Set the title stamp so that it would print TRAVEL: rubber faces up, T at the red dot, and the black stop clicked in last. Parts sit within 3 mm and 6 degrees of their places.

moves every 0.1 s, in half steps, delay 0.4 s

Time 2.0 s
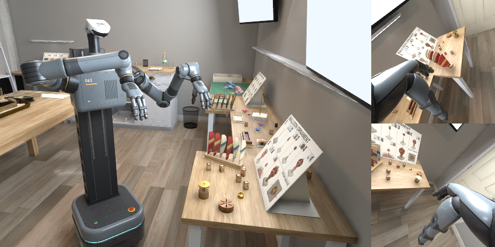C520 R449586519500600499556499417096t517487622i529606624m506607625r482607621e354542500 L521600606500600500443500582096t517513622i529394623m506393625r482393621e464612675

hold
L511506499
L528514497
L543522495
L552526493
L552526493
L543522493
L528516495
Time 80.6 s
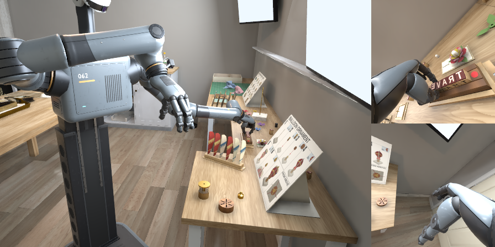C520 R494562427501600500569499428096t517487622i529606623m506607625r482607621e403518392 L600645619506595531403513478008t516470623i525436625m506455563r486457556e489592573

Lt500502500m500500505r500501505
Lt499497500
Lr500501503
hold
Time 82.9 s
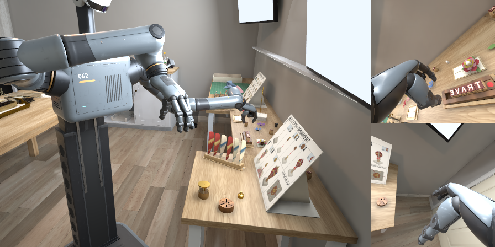C520 R494562427501600500569499428096t517487622i529606623m506607625r482607621e403518392 L600626619506595531403513478022t517481623i526427625m506457574r487460566e487590577

L542434468512530472500e484488527
L549418449516540465500e481484532
L547406426517550461500e475480537
L540400397516558457500e472476542
L526398368515562452500e469470545
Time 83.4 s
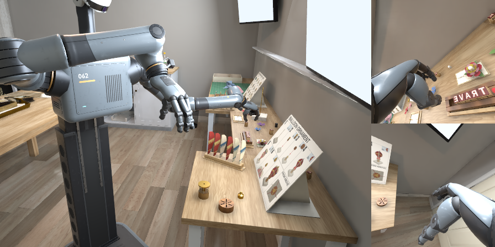C520 R494562427500600500569499428096t517487622i529606623m506607625r482607621e403518392 L604621618515593534403521486022t517481623i526427625m506457574r487460566e486589579

L503404345513566452500e467466547
L476414328507570452500e467460547
L449430320500572454500
L424446324495568459500e472452542
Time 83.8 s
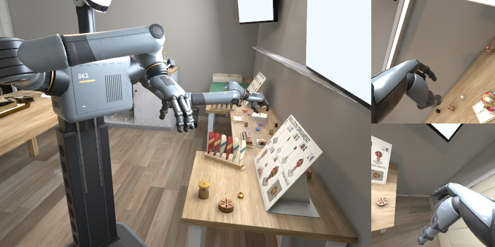C520 R494562427500600500569499428096t517487622i529606623m506607625r482607621e403518392 L615602601552579532415546524022t517481623i526427625m506457574r487460566e481585587

L405458339487562465500e473452538
L395466361481556470500e476450535
L392474386479548478500e481450530
L398480410478540484500e487456524
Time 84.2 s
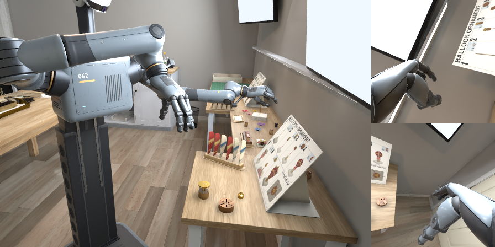C520 R494562427500600500569499428096t517487622i529606623m506607625r482607621e403518392 L610581560586551496463568563022t517481623i526427625m506457574r487460566e472576598

L413482433476532487500e491462518
L432486454480522490500e494470513
L452492472487514494500e497476510
L473496486492508498500
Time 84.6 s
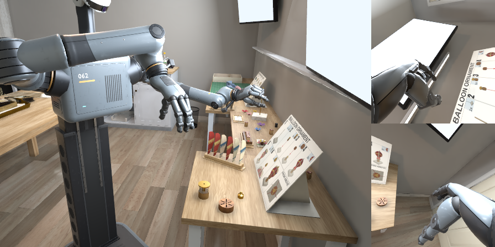C520 R494562427500600500569499428096t517487622i529606623m506607625r482607621e403518392 L587574531586530458501580560022t517481623i526427625m506457574r487460566e467567604

L491498495
hold
hold
hold
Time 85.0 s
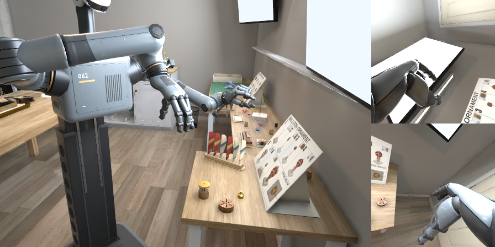C520 R494562427501600500569499428096t517487622i529606623m506607625r482607621e403518393 L574571522580519444513587548022t517481623i526427625m506457574r487460566e466563607

hold
B499500495
B498500486
B497500475
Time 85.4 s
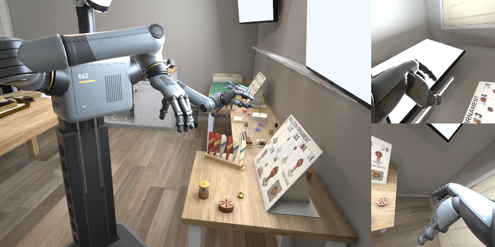C520 R494562427501600500569499428096t517487622i529606623m506607625r482607621e403518393 L573571521580519443514587547022t517481623i526427625m506457574r487460566e466563606

R497500497 L497498495 B496500466
B494500458
B493500451
L500500500500502500500 B492500444
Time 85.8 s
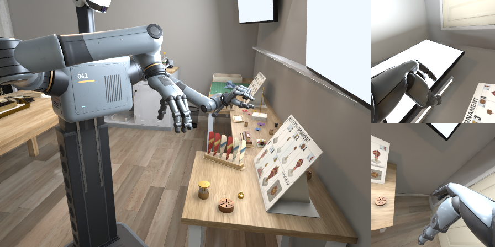C520 R490562424500600499566499425096t517487622i529606623m506607625r482607621e399518393 L573571516578519440515587547022t517481623i526427625m506457574r487460566e469562605

L500500500 B491501438
B490501431
B490501427
R496500499 B489501423
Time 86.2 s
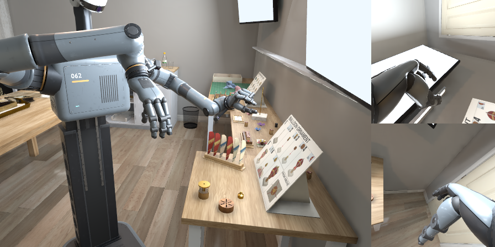C520 R477562415500600499557499418096t517487622i529606623m506607625r482607621e385518395 L571571496570519431521587545022t517481623i526427625m506457574r487460566e477563599

L498498499 B489501420
L498498499 B488501418
B488501417
B488501417
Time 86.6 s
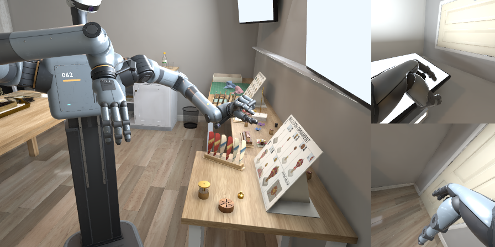C520 R449562404500600499536499407096t517487622i529606623m506607625r482607621e353518407 L559571460551519416531587538022t517481623i526427625m506457574r487460566e494562580

B489501419
B489501421
B489501424
B490501429
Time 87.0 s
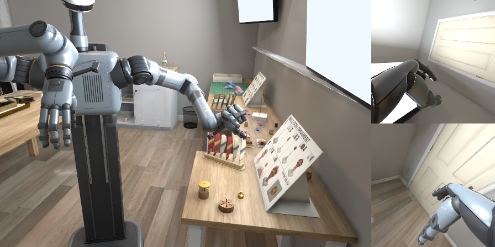C520 R418562399500600499512499401096t517487622i529606623m506607625r482607621e325518425 L538571426529519406540587529022t517481623i526427625m506457574r487460566e505562559

L501500502 B491501434
B492501441
R502500499 B493501447
L502500501 B494501455
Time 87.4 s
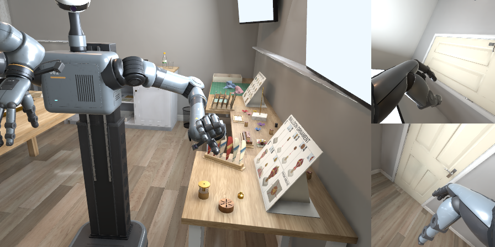C520 R389562401500600499489499401096t517487622i529606623m506607625r482607621e305518448 L512571400506519402545587520022t517481623i526427625m506457574r487460566e510562537

B495501464
B496501473
R502498501 L501500502 B497500481
B498500489
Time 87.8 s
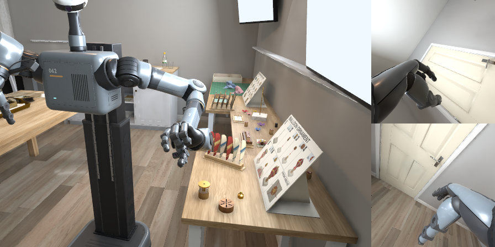C520 R369562407500600499473499404096t517487622i529606623m506607625r482607621e294518467 L491571385490519402548587512022t517481623i526427625m506457574r487460566e510562521

R502500499 L504500501 B498500496
B494500497
R502500501 B487500495
B480501491
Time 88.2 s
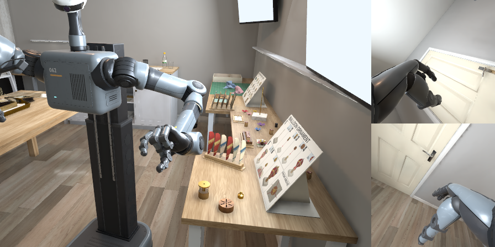C520 R362562410500600499467499406096t517487622i529606623m506607625r482607621e291518474 L482571382485519403549587509022t517481623i526427625m506457574r487460566e510562516

B473501489
B466501487
B460501487
B455501482
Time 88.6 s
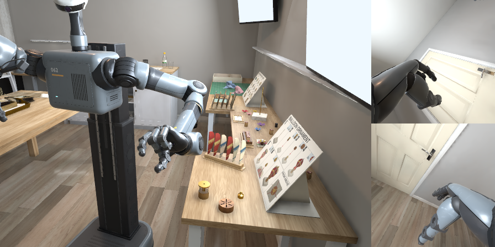C520 R361562414500600500465500406096t517487622i529606623m506607625r482607621e291518481 L481572384482519403549587508022t517481623i526427625m506457574r487460566e511562518

B449501479
R499498504 L499498502 B444501476
B440501474
L499498504 B436502471
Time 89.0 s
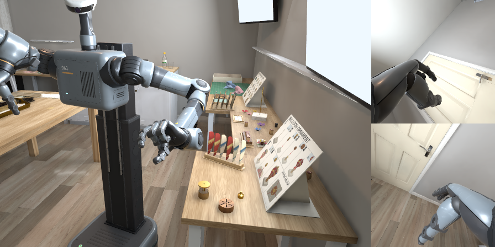C520 R361562429500600499461499408096t517487622i529606623m506607625r482607621e293518496 L479571394478519404549587506022t517481623i526427625m506457574r487460566e515562525

B433502469
B431502469
B429502469
B428502468
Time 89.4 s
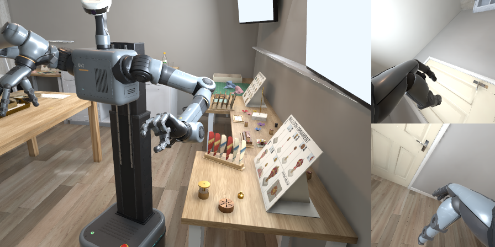C520 R363562459500600499453499412096t517487622i529606623m506607625r482607621e302518534 L477571414470519406549587502022t517481623i526427625m506457574r487460566e525562542

L500500500 B427502468
B427502468
B428502467
B430502468
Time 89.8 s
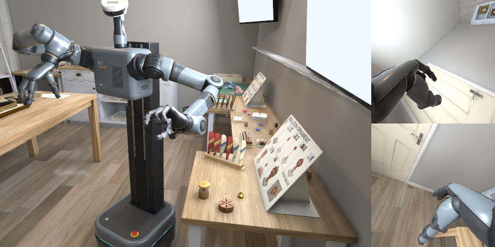C520 R367562491500600499445499417096t517487622i529606623m506607625r482607621e314518572 L477571435461519410549587497022t517481623i526427625m506457574r487460566e536562558

B433502470
B435502471
B439502473
B443502475
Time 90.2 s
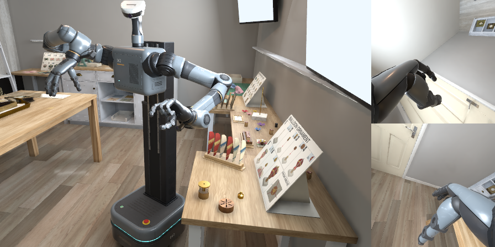C520 R375562524500600499437499422096t517487622i529606623m506607625r482607621e329518609 L478571456453519414549587492022t517481623i526427625m506457574r487460566e550562573

B448502478
L501502498 B453501480
B458501483
R499502496 L501502498500498500500 B465501485
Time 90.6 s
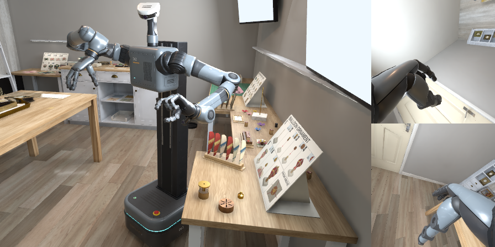C520 R384562551500600499431499428096t517487622i529606623m506607625r482607621e346518639 L481571475445519418548587488022t517481623i526427625m506457574r487460566e562562585

B471501488
L497500497 B477501492
B484501495
B492501498
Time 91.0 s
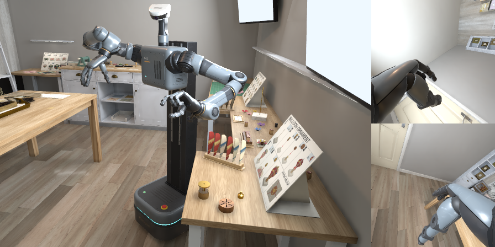C520 R392562568499600499426499432096t517487622i529606623m506607625r482607621e359518659 L484571487441518421547587485022t517481623i526427625m506457574r487460566e571563592

B498500502
R497502497 B500500509
B500500520
L502500501 B500500533
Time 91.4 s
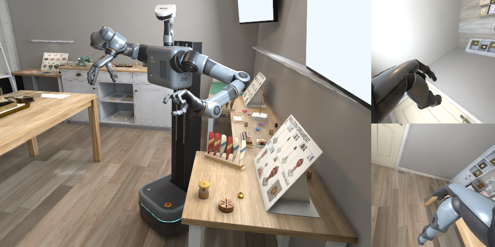C520 R396562575499600499425499434096t517487622i529606623m506607625r482607621e364518666 L487571492440518422547587484022t517481623i526427625m506457574r487460566e576563596

R506498502 L508500502 B500500545
B500500555
R503500497 B500500563
L500500500 B500500569
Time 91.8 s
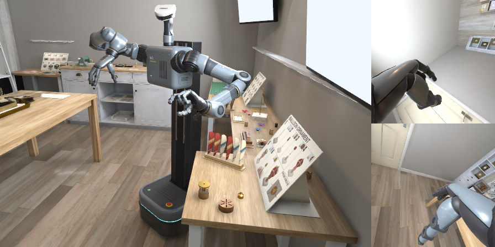C520 R400562570500600499429499429096t517487622i529606623m506607625r482607621e364518659 L496571492444519419548587487022t517481623i526427625m506457574r487460566e580563601

B500500575
L501498502 B500500578
B500500579
B500500577
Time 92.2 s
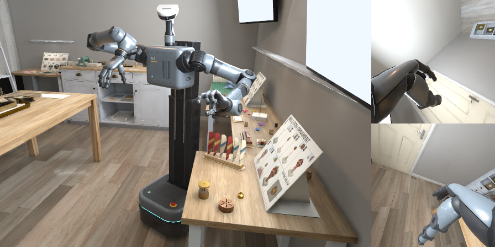C520 R417562558500600499441499419096t517487622i529606623m506607625r482607621e366518644 L524571496458519411549587495022t517481623i526427625m506457574r487460566e587563614

B499501574
B499501568
B500501561
B500501553
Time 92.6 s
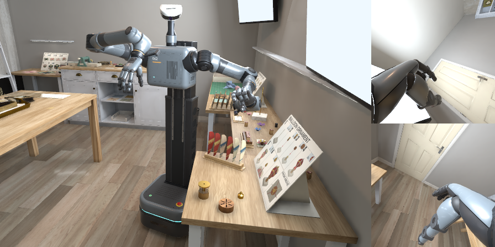C520 R447562544500600499464499407096t517487622i529606623m506607625r482607621e377518611 L566571512482519403549587508022t517481623i526427625m506457574r487460566e597562646

B499501542
B499501530
R496500501 L496498499 B500501518
R496500501 B500501507
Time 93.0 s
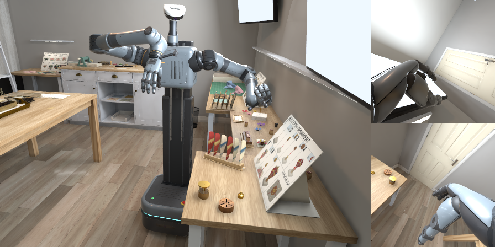C520 R471562540500600499482499402096t517487622i529606623m506607625r482607621e390518592 L594571531500519402546587516022t517481623i526427625m506457574r487460566e599562667

R496500499 L495500496
hold
L500500500
hold
